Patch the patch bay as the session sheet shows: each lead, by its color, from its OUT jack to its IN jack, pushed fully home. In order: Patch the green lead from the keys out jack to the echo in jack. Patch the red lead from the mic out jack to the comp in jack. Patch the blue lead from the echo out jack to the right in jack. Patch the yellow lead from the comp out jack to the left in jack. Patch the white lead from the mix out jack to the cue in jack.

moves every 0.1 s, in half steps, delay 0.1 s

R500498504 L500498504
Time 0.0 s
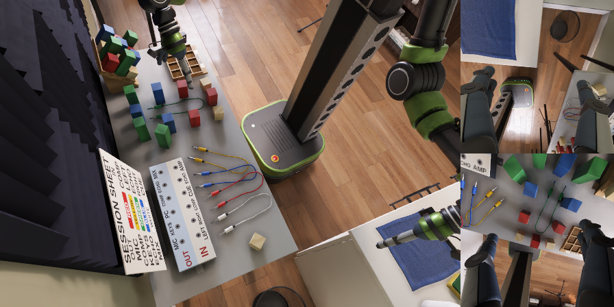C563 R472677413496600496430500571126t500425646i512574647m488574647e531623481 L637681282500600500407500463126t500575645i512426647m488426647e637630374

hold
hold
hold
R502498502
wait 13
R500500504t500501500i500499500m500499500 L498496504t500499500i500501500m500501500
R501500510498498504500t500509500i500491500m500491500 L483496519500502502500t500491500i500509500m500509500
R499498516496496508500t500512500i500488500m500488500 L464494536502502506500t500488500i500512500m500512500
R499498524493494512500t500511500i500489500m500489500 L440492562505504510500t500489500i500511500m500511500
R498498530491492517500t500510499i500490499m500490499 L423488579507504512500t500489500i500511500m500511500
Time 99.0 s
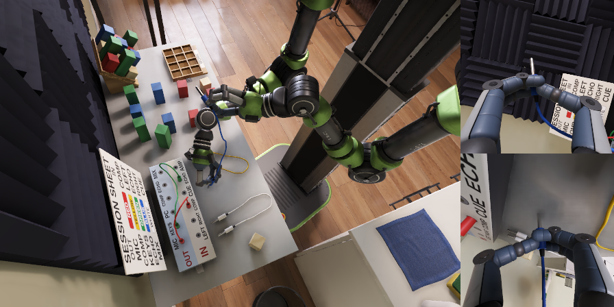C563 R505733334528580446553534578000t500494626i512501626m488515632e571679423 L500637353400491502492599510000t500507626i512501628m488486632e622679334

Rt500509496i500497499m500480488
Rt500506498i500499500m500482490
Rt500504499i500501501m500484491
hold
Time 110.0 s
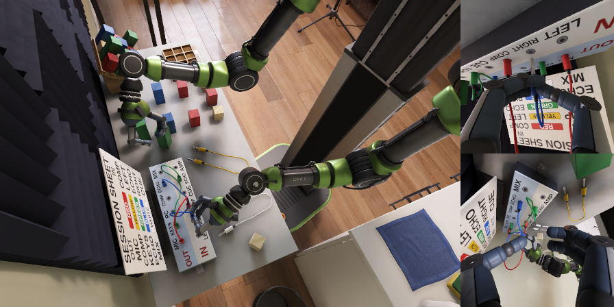C563 R459695356544579458561508579028t500477629i512522631m488522631e528671412 L491719300424565494491480402000t500507627i512502628m488486632e621679330

L502502500502500500500
L500506500
L500510500504500498500
L502512500
L502512498
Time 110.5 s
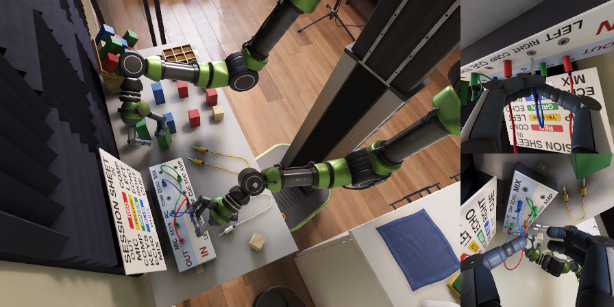C563 R459695356544579458561508579028t500477629i512522631m488522631e528671412 L490720300424565495490482402000t500507627i512502628m488486632e620679330

L502514500
L502512500
L502512500
L504510500
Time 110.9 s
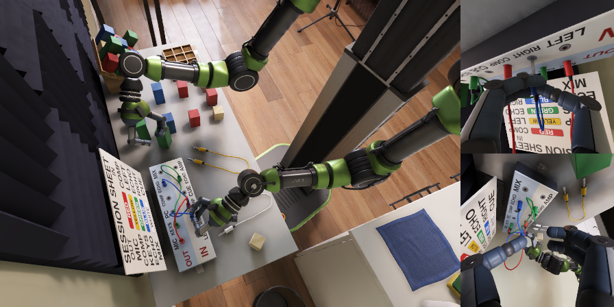C563 R459695356544579458561508579028t500477629i512522631m488522631e528671412 L490722300425565496490482402000t500507627i512502628m488486632e619679330

L504508500
L502506500
L502504500
hold
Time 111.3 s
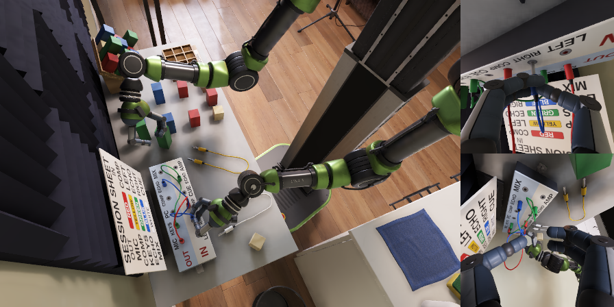C563 R459695356544579458561508579028t500477629i512522631m488522631e528671412 L490724300425565496490482402000t500507627i512502628m488486632e619679330

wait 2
L502500500
L502504500
L502508498
L504512498
L504516498t500491495i500505497m500513493
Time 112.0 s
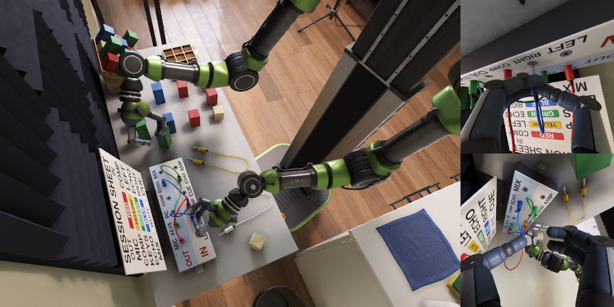C563 R459695356544579458561508579028t500477629i512522631m488522631e528671412 L490725300424565496490482402000t500507627i512502628m488486632e619679330

L504520498t500489493i500506495m500515491
L502524498t500487491i500508494m500517490
L502524498t500486489i500509493m500518489
L504528500t500484488i500510493m500520488
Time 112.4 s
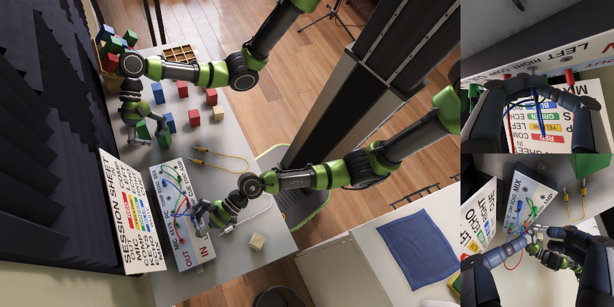C563 R459695356544580458561508579028t500477629i512522631m488522631e528671412 L490727300424565496490482402000t500506626i512503627m488486632e619678330

L504532500t500483486i500511492m500521487
L502530498
L502526498t500483487
L504522500
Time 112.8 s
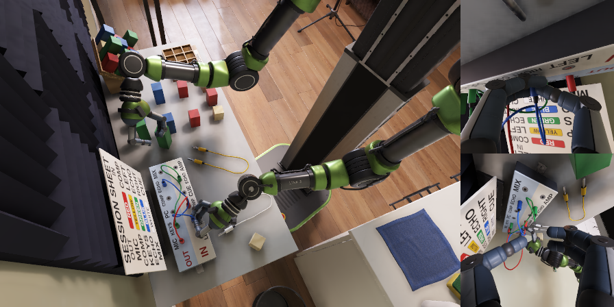C563 R459695356544580458561508579028t500477629i512522631m488522631e527671411 L490730300424565496490482402000t500506625i512504627m488486631e618678330

hold
hold
hold
L504512500
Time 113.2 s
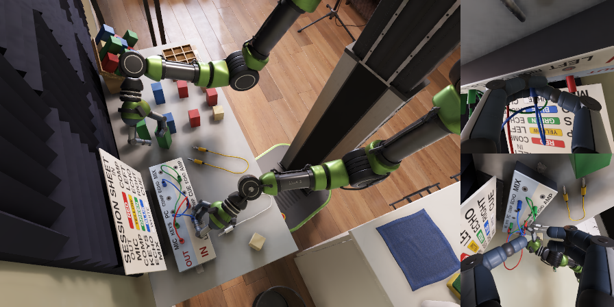C563 R459695356544580458561508579028t500477629i512522631m488522631e527671411 L490730300424564496490482402000t500506625i512505627m488486631e618678330

L504502500t500487491i500507494m500517491
L504500500t500495497i500503498m500507497
Lt500501500i500499500m500500501
Lt500502500i500498500m500498500
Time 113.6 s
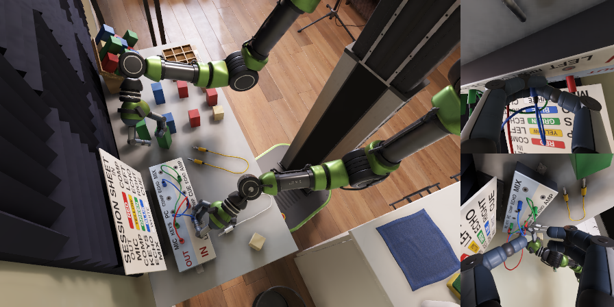C563 R459695356544579458561508579028t500477629i512522631m488522631e527671411 L490730300425565496490482402000t500507626i512503627m488485632e618679330

Lt500503500i500498500m500497500
Lt500504500i500497499m500496499
Lt500510502i500479502m500492499
Lt500509503i500475503m500494499
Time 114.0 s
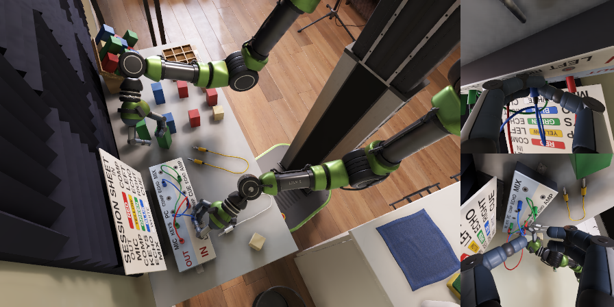C563 R459695356544579458561508579028t500477629i512522631m488522631e528671412 L490730300425566496490482402005t500512626i512499626m488480631e618678330

Lt500507503i500474503m500498499
Lt500504502i500479503m500503500
Rt500496500i500504500m500504500 L504502500t500504501i500483502m500502500
R504500506504494506500 L510502501500500500500i500487503
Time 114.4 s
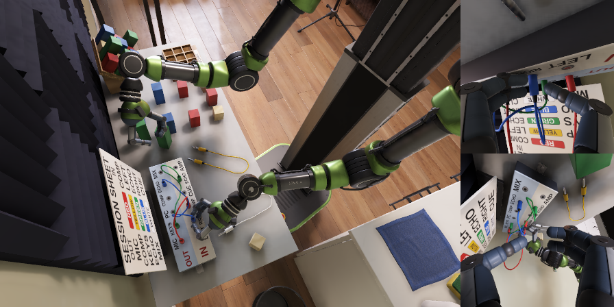C563 R459695356544580458561508579029t500476629i512522631m488522631e528671411 L490729299425566496490482402025t500520629i512476628m488479631e618678330

R509502511509488511500i500504500 L518498505500500498500i500490504
R513504521513478519500 L528486506
R518504527516472525500m500501500 L534466506i500495504
R520506531518470529500 L532432502i500499503
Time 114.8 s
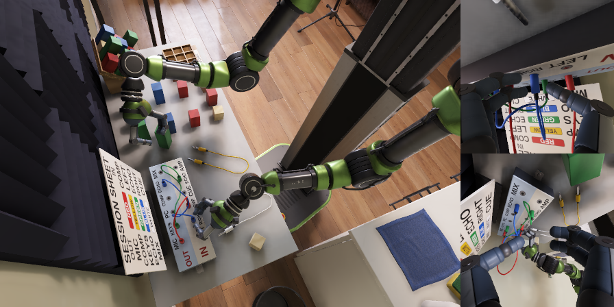C563 R460696359540586468552508585036t500473629i512526631m488526631e529671411 L494728300425566496490483402031t500521629i512468631m488479631e622679330

R520506531520468529500 L524398499498500502500t500499501i500501500m500502500
R520506531520468529500 L520376501500498502500i500510499
R518506531520468529500 L516372505504496504500t500499500i500510498
R518506533520468529500 L515390513514490503500i500506499
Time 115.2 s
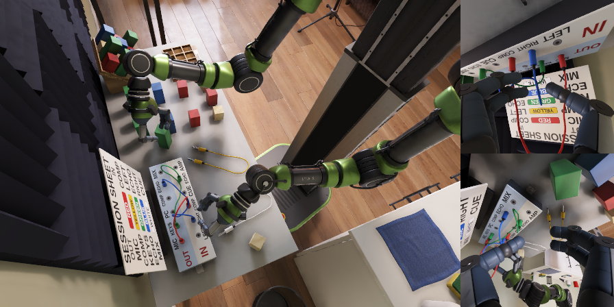C563 R463697365529594484535505594036t500473629i512526631m488526631e532673411 L497709300425566495491483402026t500521630i512474631m488481631e627679331

R518508533520468529500 L511416521526484502500i500506499
R518506533520470527500 L508448530534478502500t500498499i500501499m500501499
R516506531520472525500 L504474534538474502500t500496498i500503499m500503499
R516504529517472523500 L504492536540474502500t500500501i500503500m500500501
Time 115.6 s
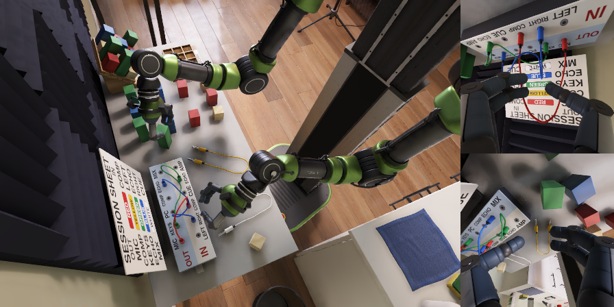C563 R465699371515599499517498598036t500473629i512526631m488526631e537674411 L498698304424565498503499400021t500519629i512478630m488482630e625679331

R516504527517472523500 L502502538542472501500t500501501m500499501
R516504527515474521500 L502506538542472501500t500502501
R516502527515476521500 L500510540542472501500
R516502527515476519500 L501514542540472502500
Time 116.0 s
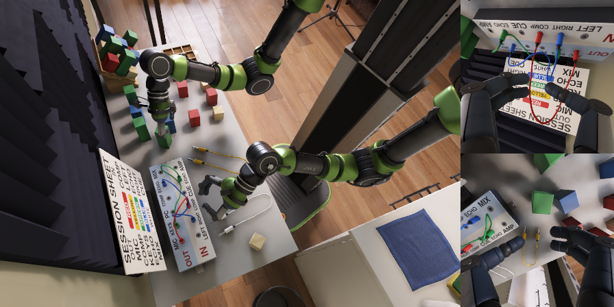C563 R467700375502600509503491600036t500473629i512526631m488526631e542676412 L498699311424564501518523404021t500520629i512481630m488481631e622679331

R514502525515476519500 L501520544540472500500
R514502525515476519500 L501522542540472500500
R514502525515476519500 L499524544542472499500
R514502525515476517500 L499524544540472500500
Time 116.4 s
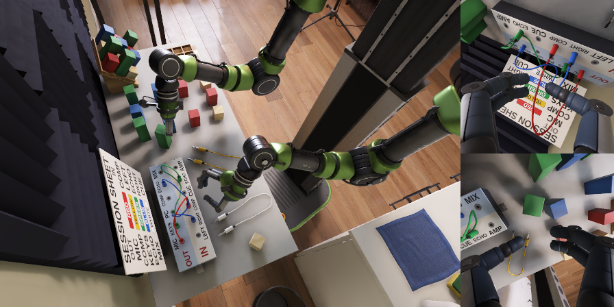C563 R469700380489598517491482598036t500473629i512526631m488526631e548677414 L498703318423564503533544417022t500520629i512481630m488481631e619679331

R514500525515478517500 L499526546540470498500
R514500525513478517500 L499528546540470498500
R514500525513478517500 L499528548540470498500
R516498525515476517500 L499530548540470498500
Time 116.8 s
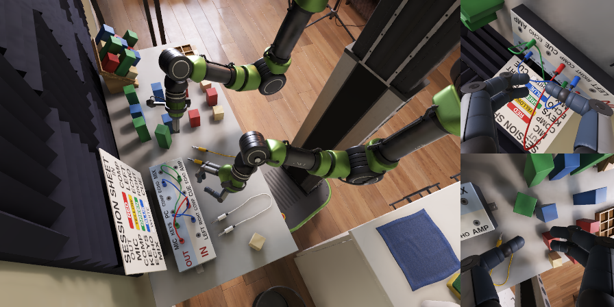C563 R470701384477595523480473594036t500473629i512526631m488526631e553679415 L497708326423564505546561436022t500520629i512481630m488481631e617678332

R514498525515476515500 L499528548540470498500
R514498525515476515500 L501530550540470496500
R514496525515478515500 L499528550540470496500
R514496525515478515500 L499530550540470496500
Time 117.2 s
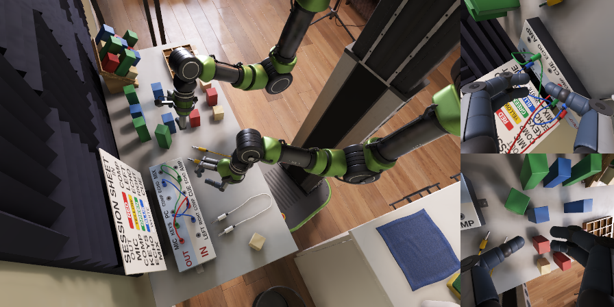C563 R472700388465590527471462588036t500473629i512526631m488526631e559679417 L497713334423564506557572461022t500520629i512481630m488481631e615678332

R514494525515478515500 L499528550538470496500
R514494525515476513500 L499528550538470496500
R514492525515476513500 L499528552538470496500
R514492525517476513500 L499528552538470494500
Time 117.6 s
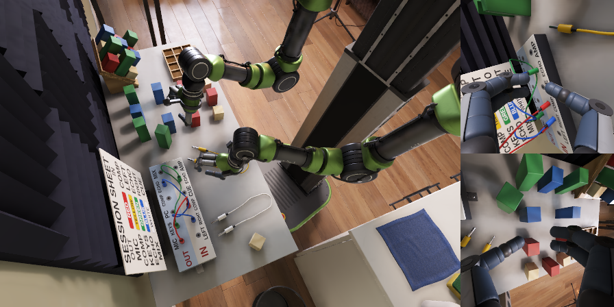C563 R473699393454584529463453580036t500473629i512526631m488526631e565679420 L496718343424564506563576488022t500520629i512481630m488481631e613678333

R514492525517476513500 L499528552538470494500
R514490525517476513500 L499526552538468494500
R514490525517476511500 L499526552540468494500
R514488525517478511500 L499524550540468494500
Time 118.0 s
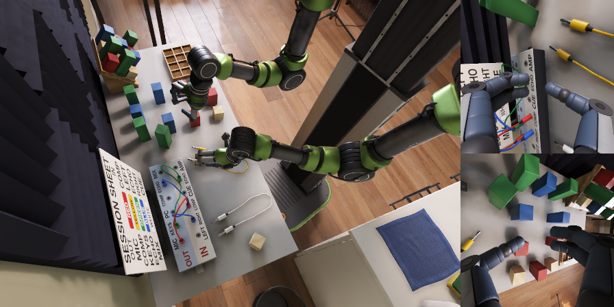C563 R475698397444578529456443569036t500473629i512526631m488526631e572679422 L496722351425566506566573516022t500520629i512481630m488481631e612677334

R514488525517478509500 L499524550538468494500
R514486525517478509500 L501524552538470492500
R513486523517476509500 L501524552538470492500
R513484523517476509500 L501522552538468492500
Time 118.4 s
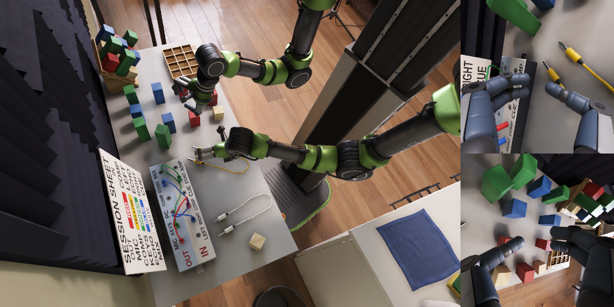C563 R477696401437572528451434557036t500473629i512526631m488526631e577679424 L495727360427568507564564543022t500520629i512481630m488481631e610677335

R513484523517478509500 L499520550538468492500
R513482523516478507500 L499520550538468492500
R511484523516480507500 L499518546536470492500
R509488515512486505500 L500512532526480494500
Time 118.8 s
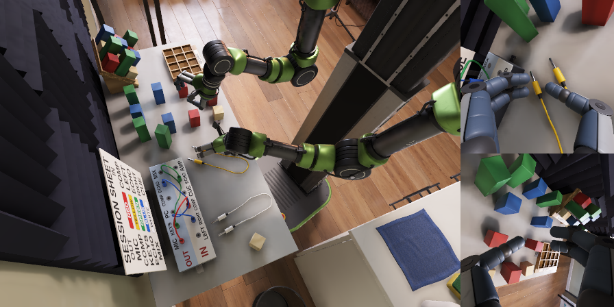C563 R478693405430566526447427544036t500473629i512526631m488526631e582678426 L495730368429570508556549567022t500520629i512481630m488481631e610677336

R507492510506492504500 L501506518514490497500
R504496502
hold
hold
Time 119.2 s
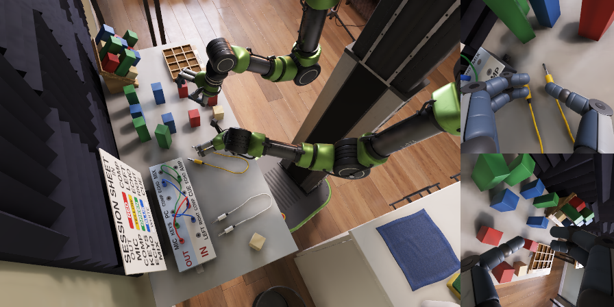C563 R479693406428565525447425540036t500473629i512526631m488526631e584678427 L495731371430570509553544572022t500520629i512481630m488481631e609677336

R504494506504496502500 L503502510508492498500
R507492510508492502500 L503506520516486495500
R509490511508490502500 L503508524518484495500
R509492510506490502500 L503508520516486495500
R506494506504494502500 L503504514510490497500
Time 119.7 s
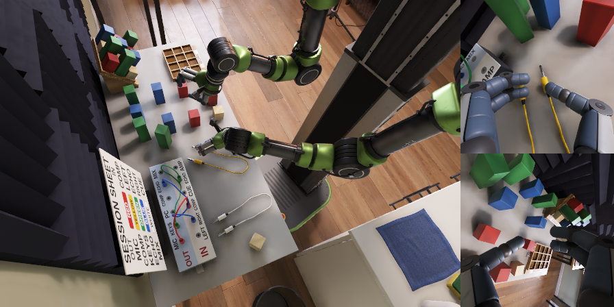C563 R479691407427563525446424535036t500473629i512526631m488526631e585677427 L495733373431571510549537579022t500520629i512481630m488481631e609677336

hold
hold
hold
R502498500 L502508500
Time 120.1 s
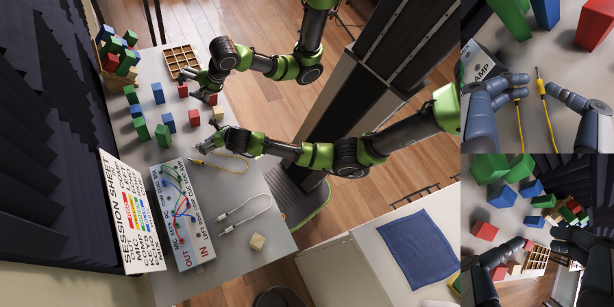C563 R479691408426563524446423533036t500473629i512526631m488526631e586677427 L495733375431572509547534581022t500520629i512481630m488481631e609677336

L500520498500498502500
L500530498500498504500
L500536498
L502532500
